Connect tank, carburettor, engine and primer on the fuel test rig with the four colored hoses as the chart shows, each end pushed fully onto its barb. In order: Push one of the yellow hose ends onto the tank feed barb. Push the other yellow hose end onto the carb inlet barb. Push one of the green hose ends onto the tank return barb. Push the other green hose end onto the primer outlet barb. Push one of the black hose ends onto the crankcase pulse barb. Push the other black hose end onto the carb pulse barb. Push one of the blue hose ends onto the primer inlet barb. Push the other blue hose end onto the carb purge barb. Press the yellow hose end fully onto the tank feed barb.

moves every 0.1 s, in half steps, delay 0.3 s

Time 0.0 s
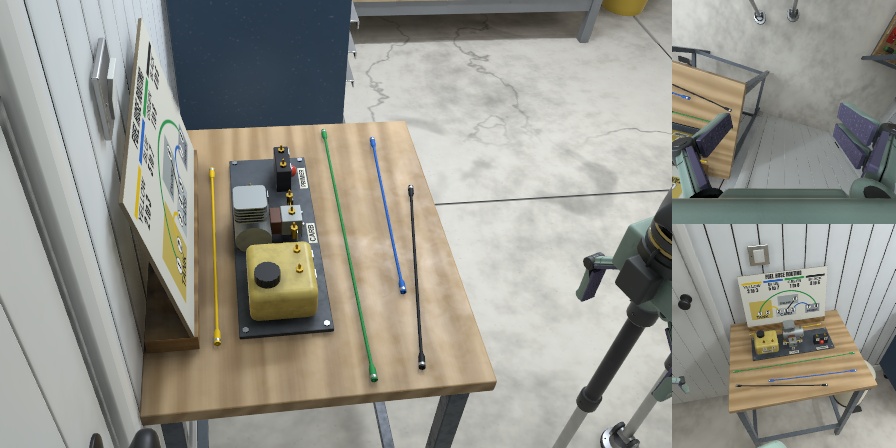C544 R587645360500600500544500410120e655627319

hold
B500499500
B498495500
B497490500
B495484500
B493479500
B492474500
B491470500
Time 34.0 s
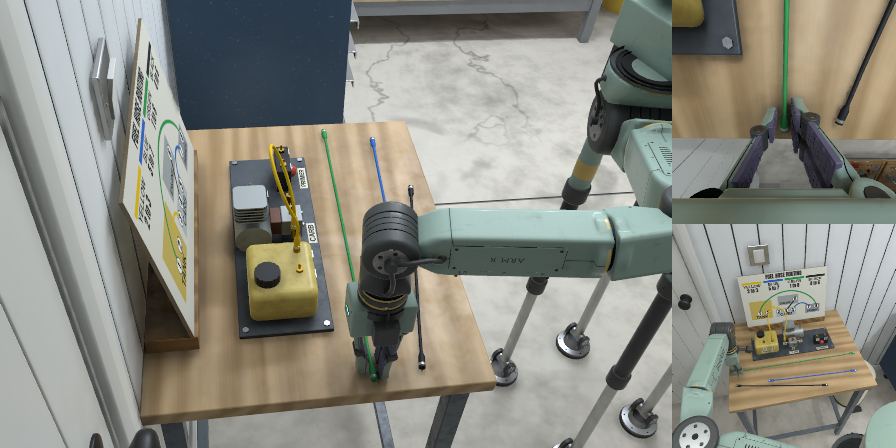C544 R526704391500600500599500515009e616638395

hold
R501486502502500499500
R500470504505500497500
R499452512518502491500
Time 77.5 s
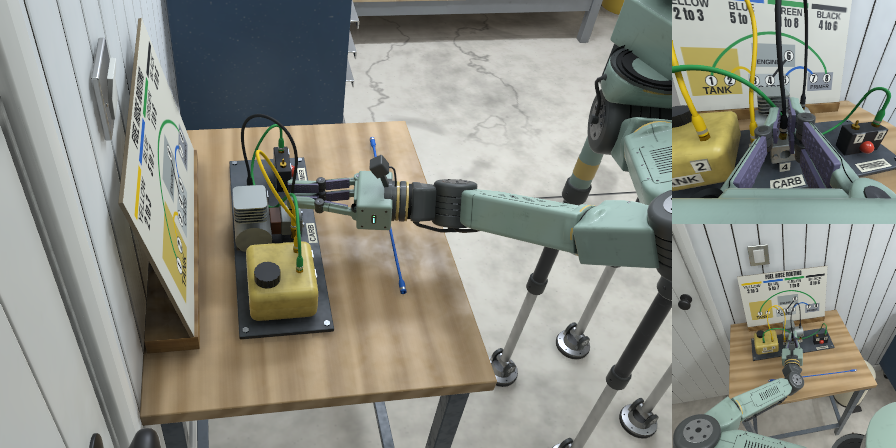C544 R497685454400506506506498600009e615640394

hold
hold
R499510498
R499506498
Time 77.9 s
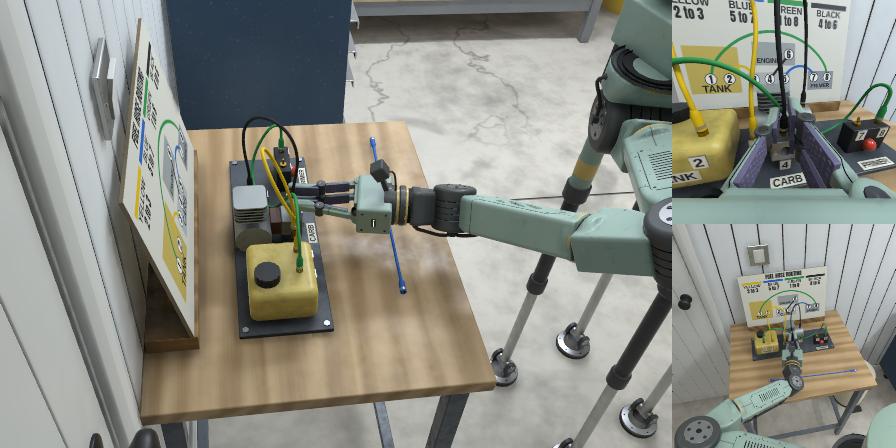C544 R497687454400504506506499600009e615642394

R499504498
hold
hold
R500504500499498498514
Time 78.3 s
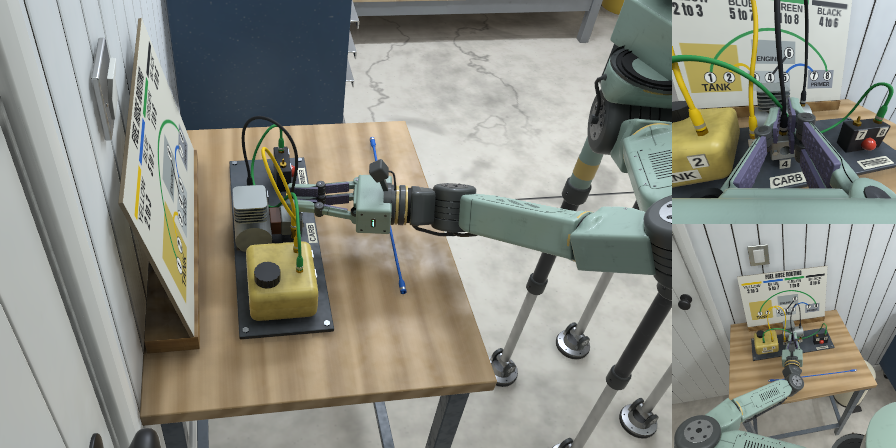C544 R497687454400506506506498600009e615641394

R500504500499498498511
hold
hold
hold
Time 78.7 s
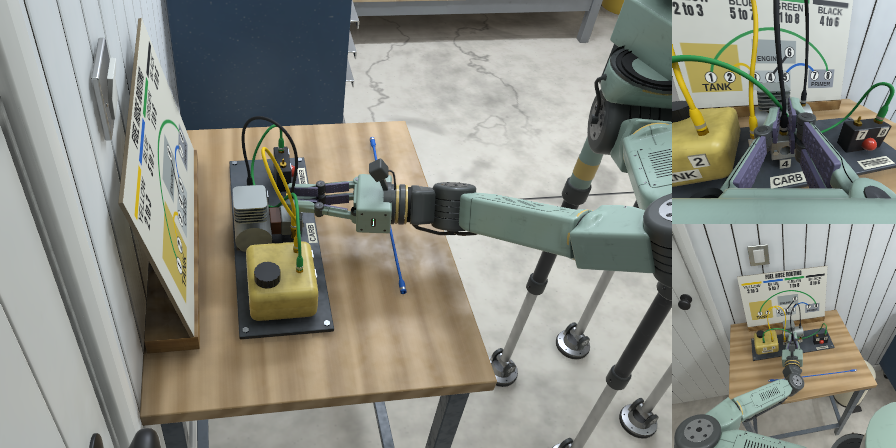C544 R497687453400506505505499600015e615641394

hold
R506498499502500499500
R519496501504500498500
R527492508510496493506
R528488519520492483500
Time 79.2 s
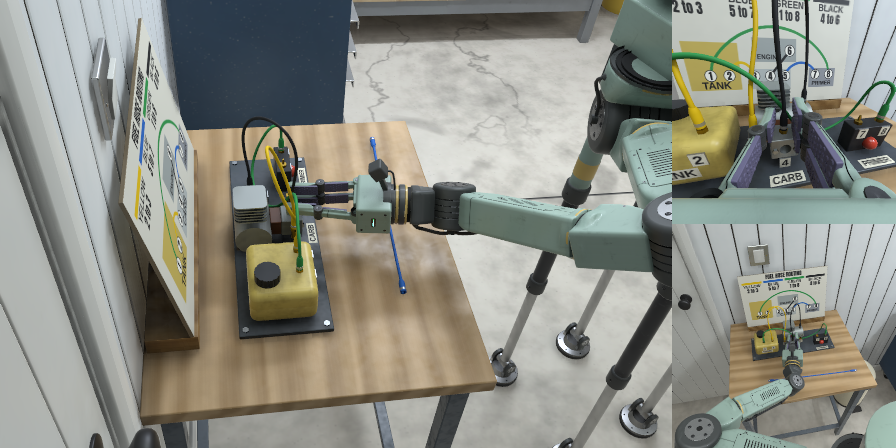C544 R497687454400507506505498600020e615640394

R519486531532486474500e494468510
R507490539537482471500e480494504
R496494543538482469500e463504506
R491496548541480467500e448508509
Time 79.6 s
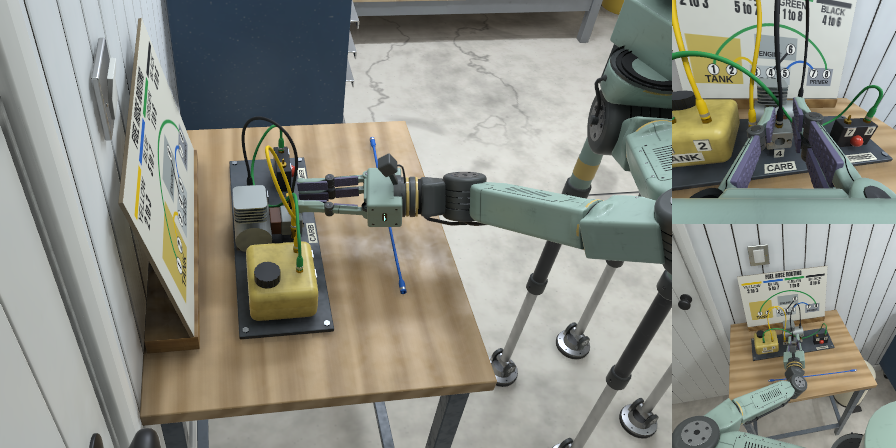C544 R502685456401516502500487599026e617634395

R491498552543476466500e434500517
R495504555542474464500e426486528
R501506558539470463500
R512510566538466461500
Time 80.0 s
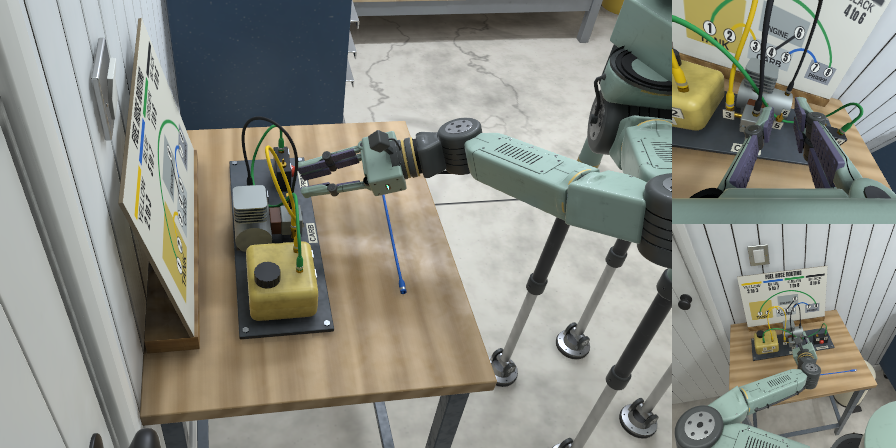C544 R502684466408538496480460590026e606635398

R529514571535464459500
R546518573529462457500e408518549
R558520576525460457500e406528552
R564524574523460458500e416516558
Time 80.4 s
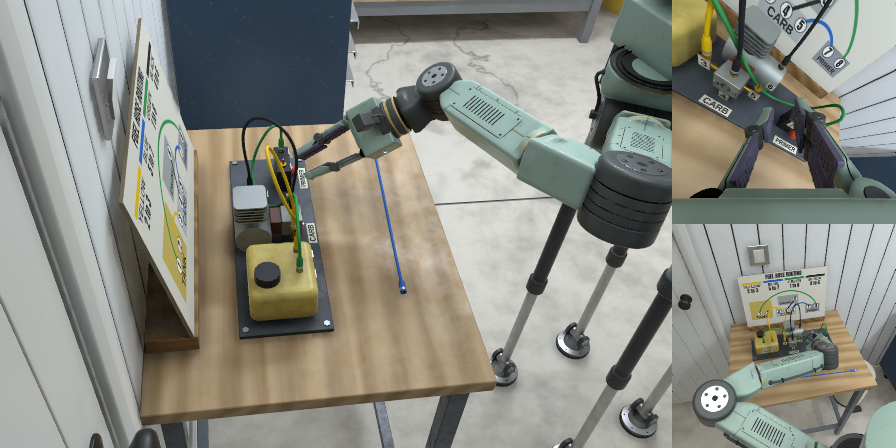C544 R503685479423563492449446567026e589632406

R566520574525458457500e428504561
R563514571526460455500
R559510568525460453500e448512548
R550508564523462454500e460502544
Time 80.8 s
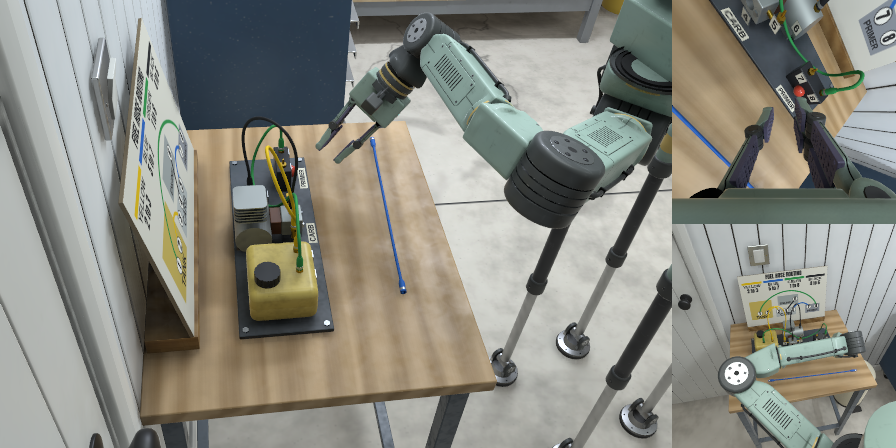C544 R515689495448585487419456538026e571636418

R543510559520466457500e466506538
R533514550516472462500e470518529
R523516535512480471500
R513518520508488485500
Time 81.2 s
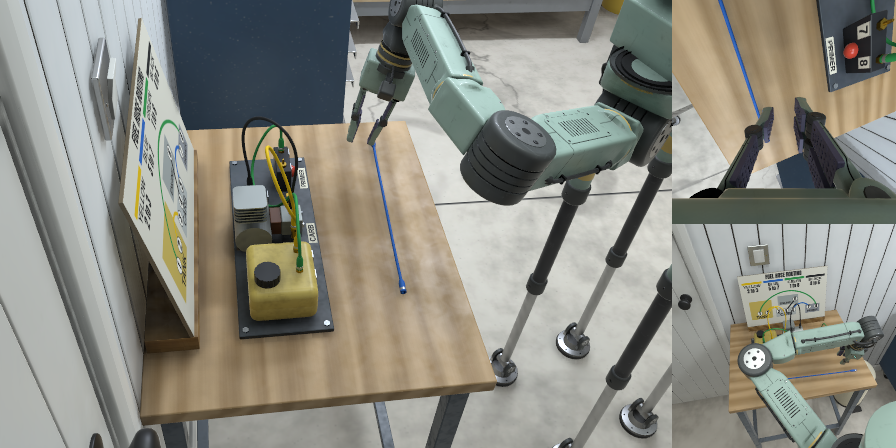C544 R527691509482598494402482507026e562637427

R506514508503494494500
hold
R500502500
hold
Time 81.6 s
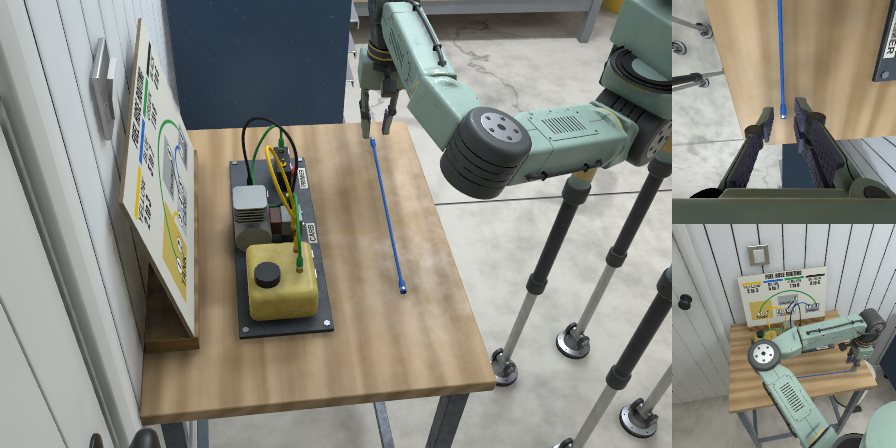C544 R532694516500600500400500493026e558641430

hold
hold
R497512499
R497526499500498500500
R497536499
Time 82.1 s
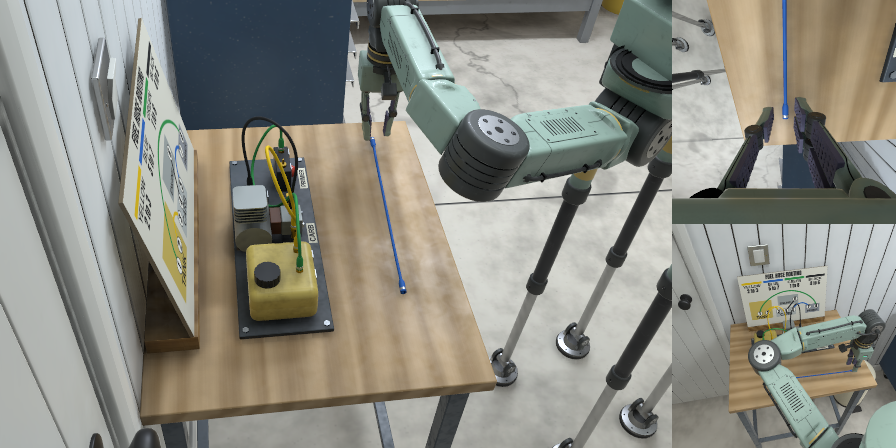C544 R532695516500600500400500493026e558641430

R497534499
R499528498
R499518498
hold
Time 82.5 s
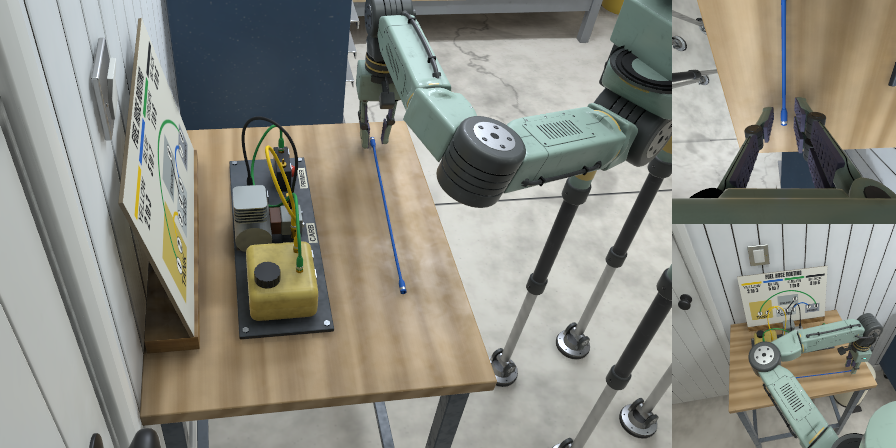C544 R531702516500600500400500492026e558645430

R500502500
R500500500500498500474
hold
hold
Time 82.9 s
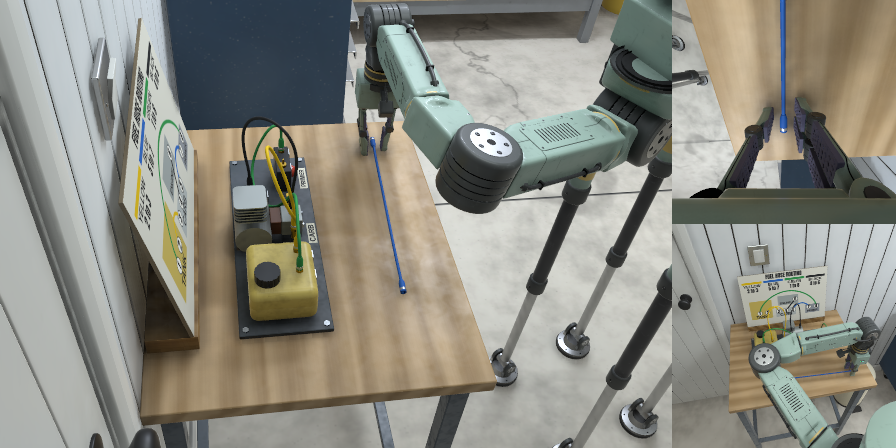C544 R531704516500600500400500492026e558646429

hold
hold
hold
hold
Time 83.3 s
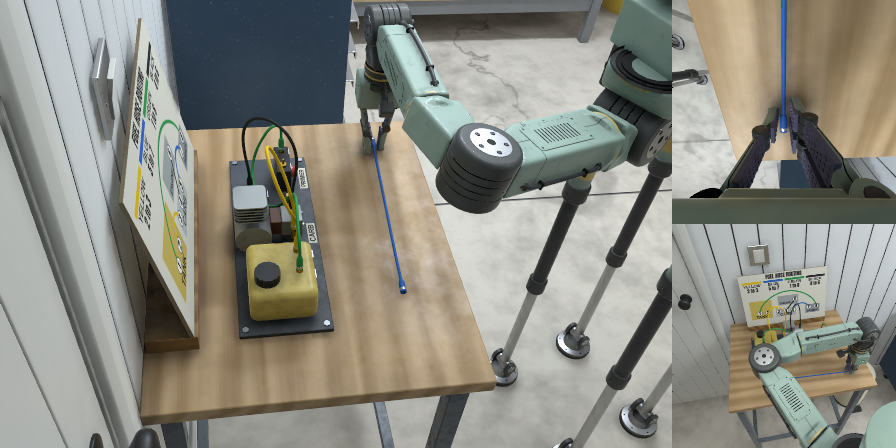C544 R531704516500600500400500491010e558646429

hold
R497486499499502503500e503486501
R494472497495506507500e503474505
R484462488486516516500e504456512
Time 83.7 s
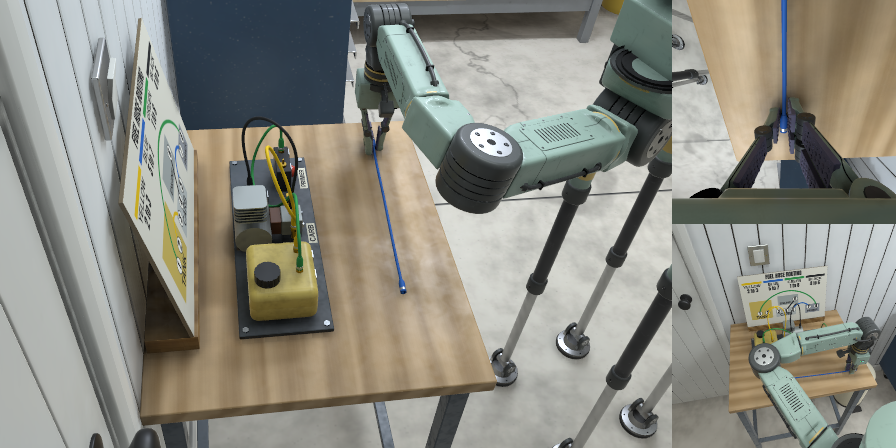C544 R531704516500600500400500491009e558646429

R474462477476526527500e506444515
R463466468465534537500e508438519
R458476463459538542500e509442520
R454482461456542541500e512444518
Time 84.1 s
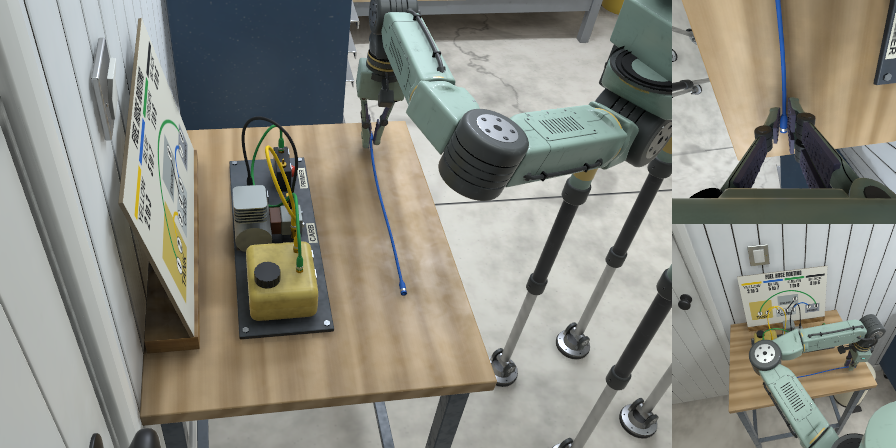C544 R528697513488599491401488503009e559638431

R452482457454544538500e508468511
R449480455453542536500e506490499
R442476451453542534500e513486491
R439470449453540534500e517492477
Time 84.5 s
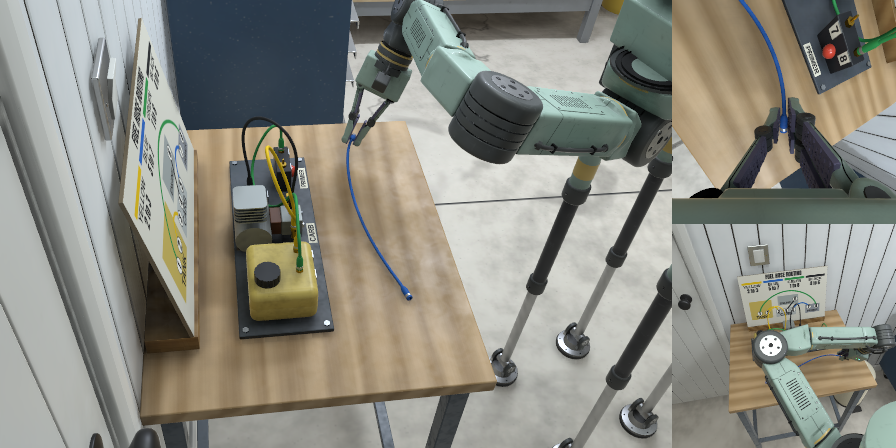C544 R519692505455585471413468538009e561628435

R441466448453540534500e520506469
R446470454451536535500e516512467
R451470458448534539500e514514475
R458474468448528539500e504520482
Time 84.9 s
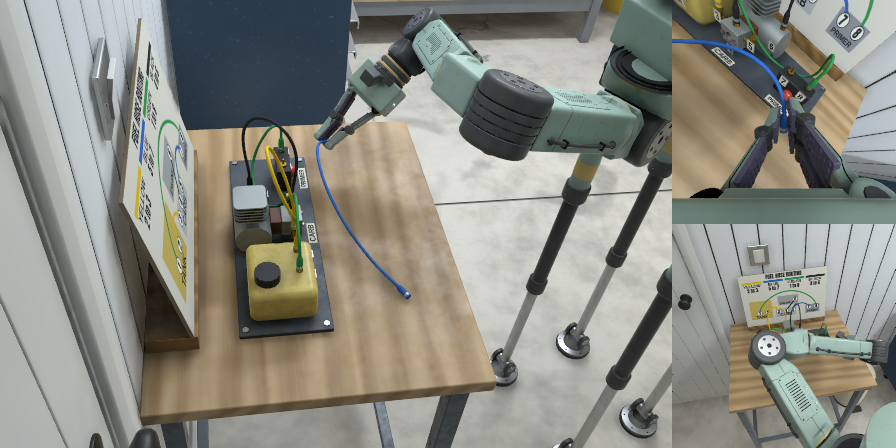C544 R506686494427558463438469572009e564627431

R466480475452522537500e499518489
R472490481458516531500e493524495
R476498485467512527500e491522500
R481506490478506518500e488518504
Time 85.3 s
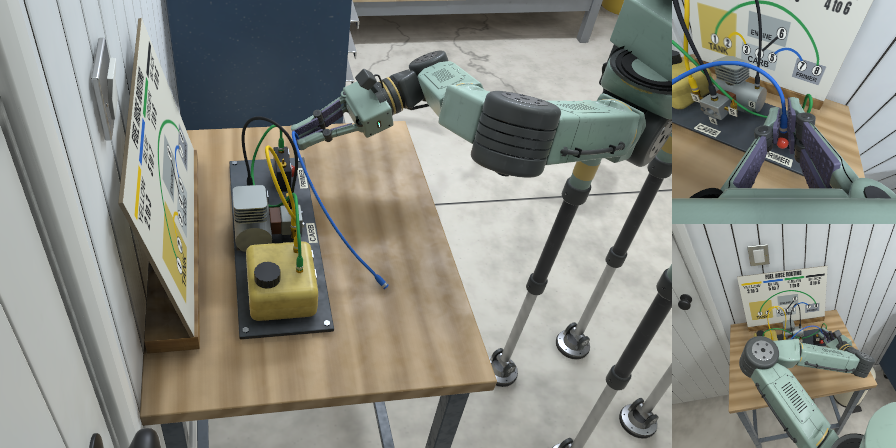C544 R497680487409522466462486592009e565630427

R486510494487502509500
R492508498
hold
hold
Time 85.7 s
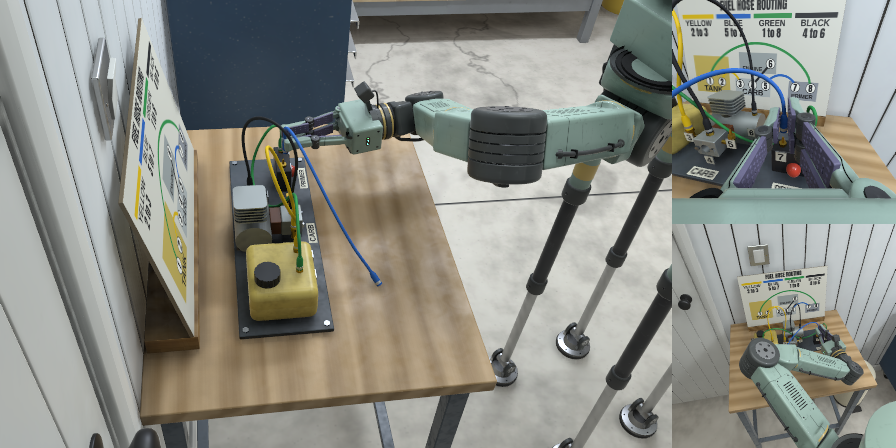C544 R493681485405503468468499595009e563634427

hold
hold
hold
hold
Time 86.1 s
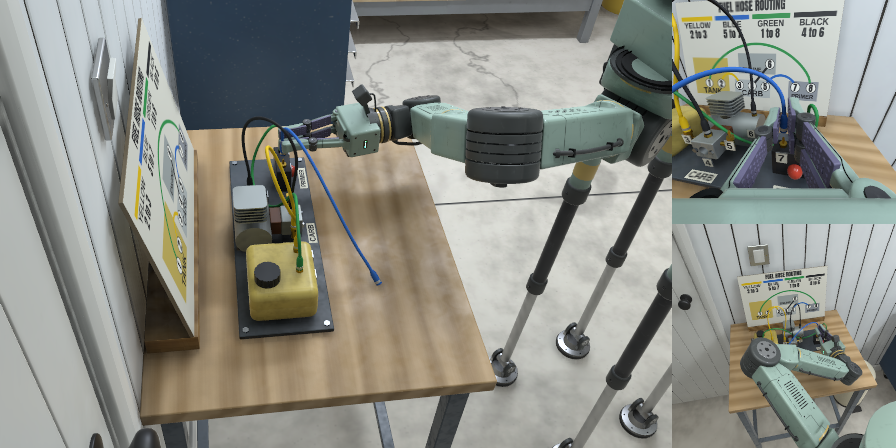C544 R492682485405503468468499595009e563634427

hold
hold
hold
R500504500498500501500
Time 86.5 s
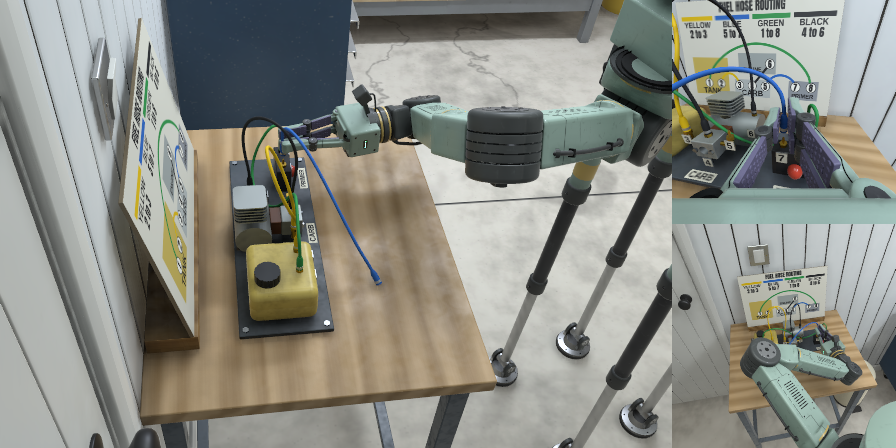C544 R492682485405503468468499595009e563634427

R501510502497500499500
R501512502
R500510500
R500510500
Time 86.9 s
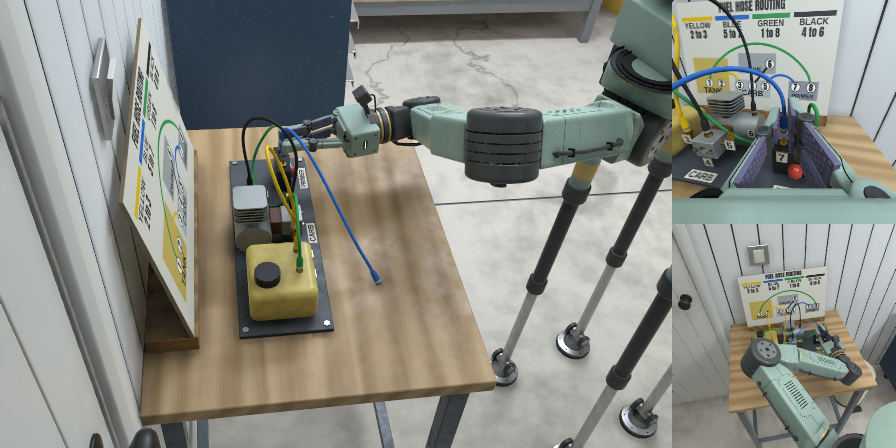C544 R492683485405503468468500595009e563634428

R500510500
R500512500
R500514500
R500518500
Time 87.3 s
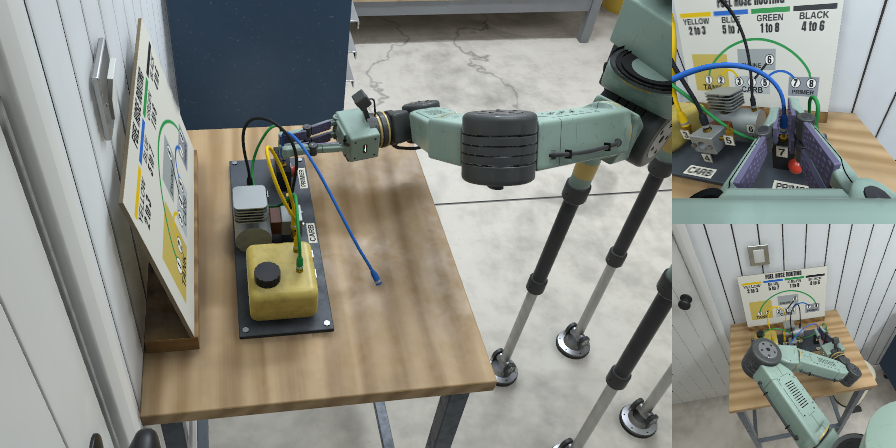C544 R492685485405502468468500595009e562636428

R500522500
R500524500
R500522500
R500520500
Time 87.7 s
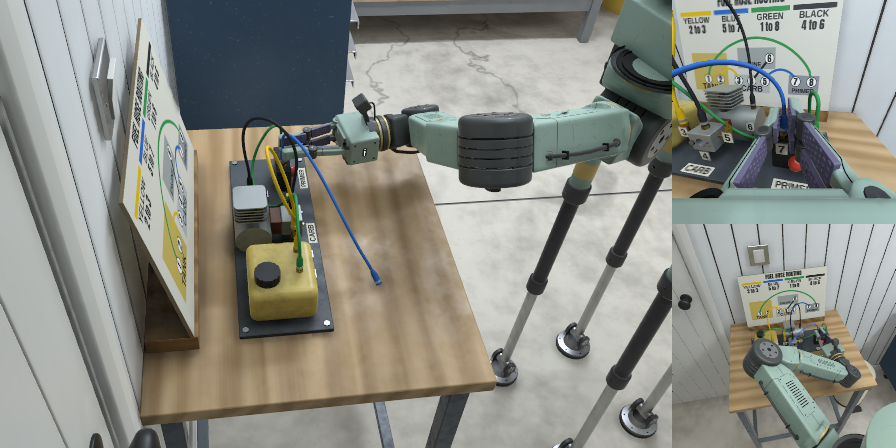C544 R492686485405501468468500595009e561638428

hold
R500514500
R500508500
R500506500
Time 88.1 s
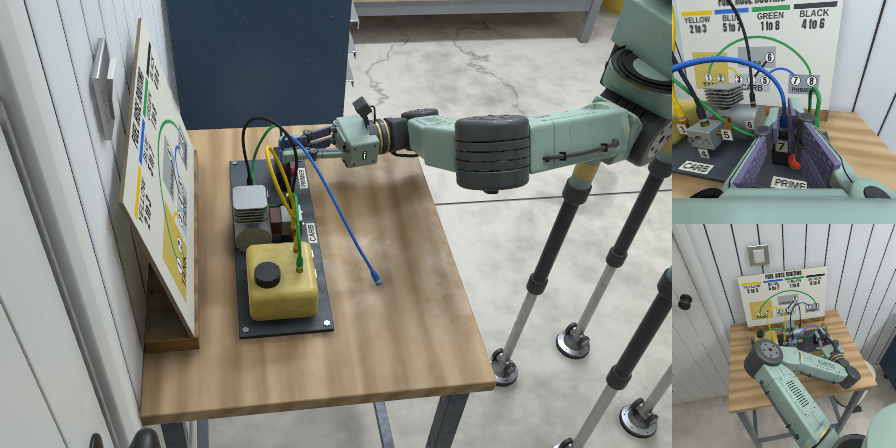C544 R492687485405500468468500595009e560639429

hold
R500506500
hold
R500506500499500498515
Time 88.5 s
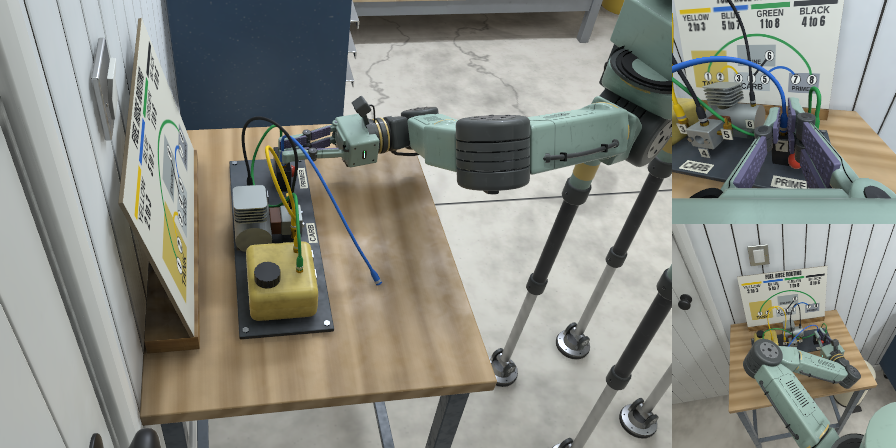C544 R492687485405502468468500595009e561638428

R500506500499500498511
hold
hold
hold
hold
